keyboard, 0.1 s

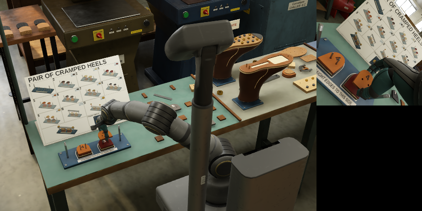R -241 1054 1265, 1 100 0, -44 0 90, 48, tips 13 7 105, 18 68 105, 4 68 105. Base. Camera 1133, -1 59 81, 100 2 0

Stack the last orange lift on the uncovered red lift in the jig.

> f1 x15
